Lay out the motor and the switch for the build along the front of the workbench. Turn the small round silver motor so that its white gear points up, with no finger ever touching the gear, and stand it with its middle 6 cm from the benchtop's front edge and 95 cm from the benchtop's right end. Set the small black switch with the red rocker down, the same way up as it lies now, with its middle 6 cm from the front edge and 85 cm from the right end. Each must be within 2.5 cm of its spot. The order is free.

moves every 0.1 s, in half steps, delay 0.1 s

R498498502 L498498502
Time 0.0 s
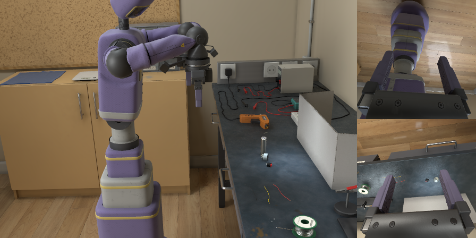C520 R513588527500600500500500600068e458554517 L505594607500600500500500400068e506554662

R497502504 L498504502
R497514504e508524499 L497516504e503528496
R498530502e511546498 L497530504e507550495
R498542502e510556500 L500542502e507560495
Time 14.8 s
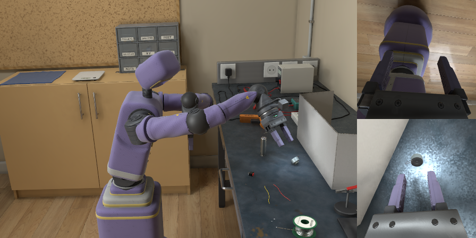C520 R583631543543576451418511444032e511611550 L505658607500600500500500400068e518629657

hold
L498500502
R495500503
hold
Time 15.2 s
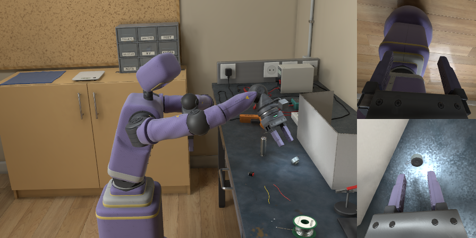C520 R583631543543576451418511445032e511612550 L505659607500600500500500400068e519630657

hold
R506520489 L498500502
R516538477
R518540477
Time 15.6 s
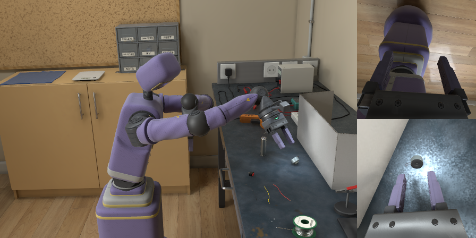C520 R584634541543576451417511445032e511613550 L505660607500600500500500400068e519630657

R513530482
R508520489
R503516492
R501510496
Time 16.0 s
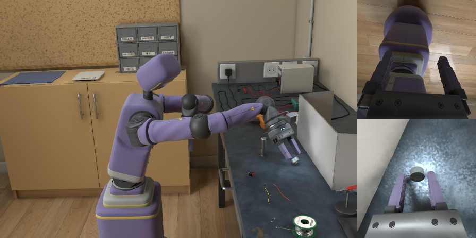C520 R588640537543576451417511445032e513616552 L505660607500600500500500400068e519630657

R498506498
R496504499
hold
hold
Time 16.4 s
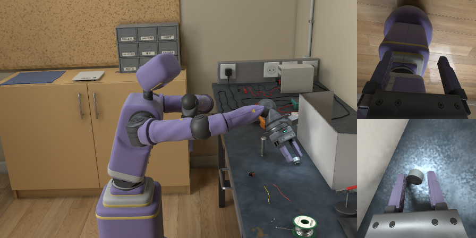C520 R589642536543576451417511445032e513617553 L505660607500600500500500400068e519630657

hold
R488486510
R483474517500496500510
R487474516498486500500
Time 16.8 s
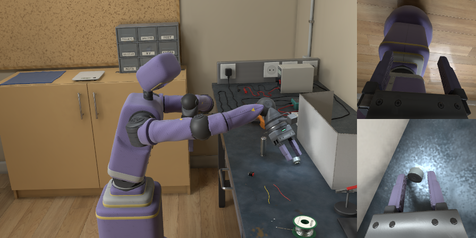C520 R589641537543576451418511444032e513617552 L505660607500600500500500400068e519630657

R496480511496476501500
R503488509495470503500
R507494507496466501500
R507496505496464501500
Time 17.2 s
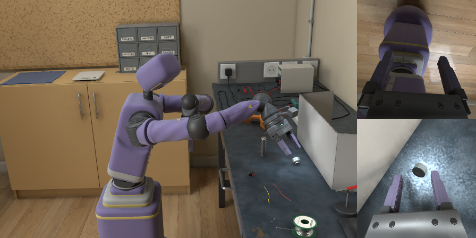C520 R588636539549576457427509432042e511615549 L505660607500600500500500400068e519630657

R507496505496464501500
R508498503494464501500
R509500506494464501500
R507500505496466501500
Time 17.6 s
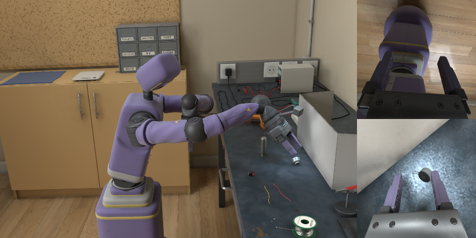C520 R591636540559575469448505414042e509616545 L505660607500600500500500400068e519630657

R507500505496466501500
R507502505496466501500
R505502505496470501500
R499500506498482500500
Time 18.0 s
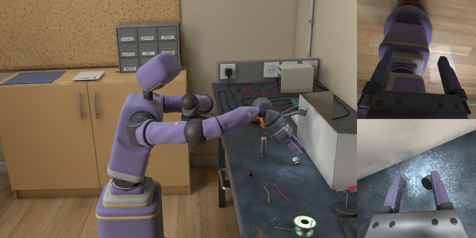C520 R594637540564575484475501403042e509617544 L505660607500600500500500400068e519630657

hold
R495498503
hold
hold
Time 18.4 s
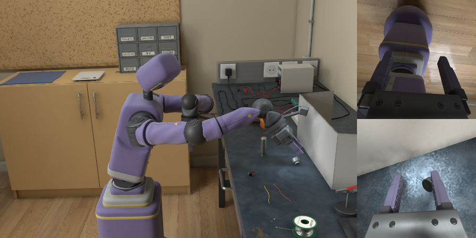C520 R594637541565575487480500402042e509618544 L505660607500600500500500400068e519630657

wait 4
R495500503
hold
hold
hold
R496504501498500502500
R496510501
R493510503
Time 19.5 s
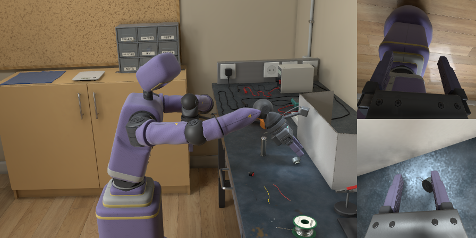C520 R595638540565575486480499402042e509618544 L505660607500600500500500400068e519630657

R491506503
hold
R490498500
R488498500
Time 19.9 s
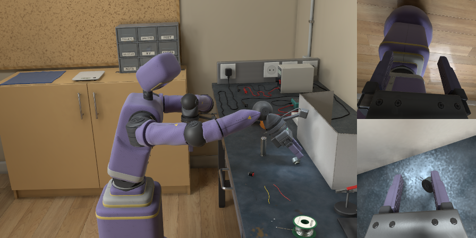C520 R594639540565575486480499402042e509619543 L505660607500600500500500400068e519630657

R486498500
R486498498
R485498495
R487500496
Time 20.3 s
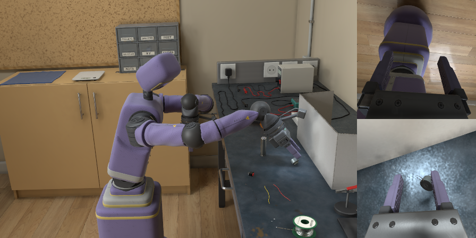C520 R592639539565575486480499402042e507619541 L505660607500600500500500400068e519630657

R487500494
R489500496
R491502496
R492502497
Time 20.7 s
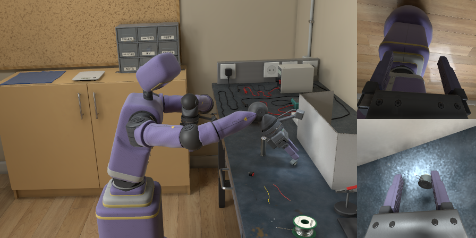C520 R590639538565575486480499402042e505620538 L505660607500600500500500400068e519630657

R492502497
hold
hold
R496494501
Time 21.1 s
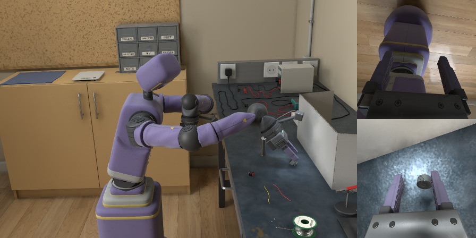C520 R589639537565575486480499402042e505620537 L505660607500600500500500400068e519630657

R496490499
R494486499
R492484499
R494488499
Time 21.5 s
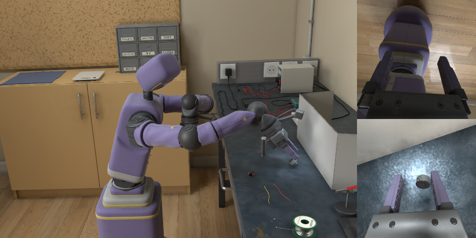C520 R589637536565575486480499402042e505619538 L505660607500600500500500400068e519630657

hold
hold
hold
hold
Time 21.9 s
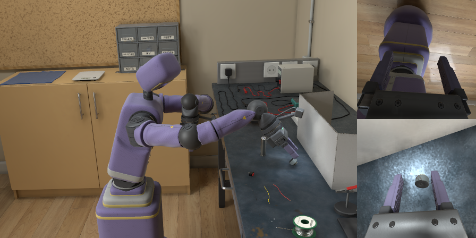C520 R589637536565575486480499402042e505619538 L505660607500600500500500400068e519630657

R489504502498508510500
R482510499496514520492
R480510498496516524500
R482512499498516522500
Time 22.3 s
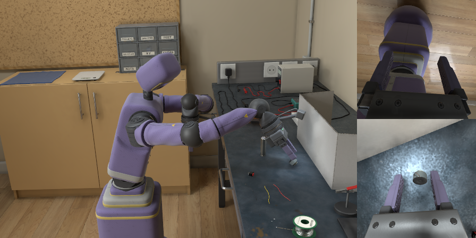C520 R587638535556581481474496404035e506618540 L505660607500600500500500400068e519630657

R490516498498510514500
R500518498
R504516499
R502510500
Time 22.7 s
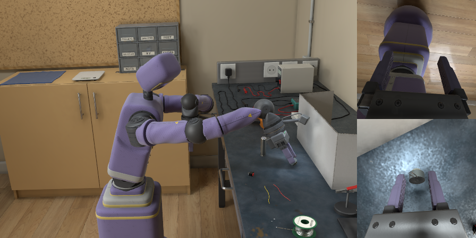C520 R587642534548585477469492405034e509617545 L505660607500600500500500400068e519630657

R498504502
hold
hold
R493498503500500500487
hold
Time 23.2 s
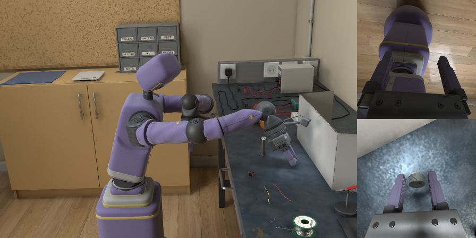C520 R588643534548585477469492405034e510618546 L505660607500600500500500400068e519630657

hold
hold
R495498503500500500495
hold
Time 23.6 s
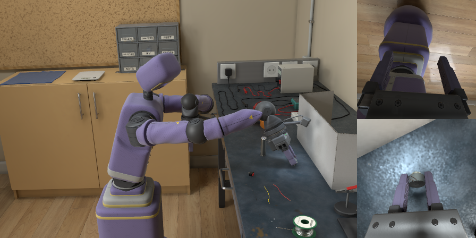C520 R588643534548585477469492405024e510618546 L505660607500600500500500400068e519630657

hold
hold
R489482504
R482462507500502498500
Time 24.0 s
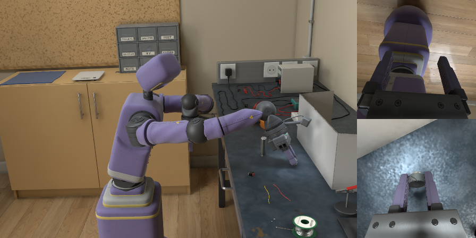C520 R588643534547585477469492405023e510618546 L505660607500600500500500400068e519630657

R464454508497510495500e480482478
R444456506491520492500
R428464505486530487500
R422474506485540483500
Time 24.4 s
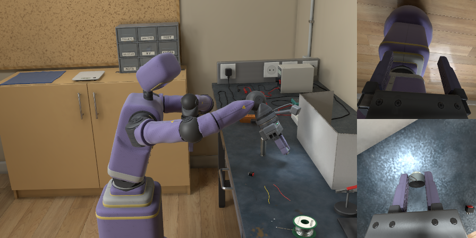C520 R579633535549581468458490410024e505614540 L505660607500600500500500400068e519630657

R430486508483544483500
R441496510483546483500
R451504514481546480500
R455508514481546480500
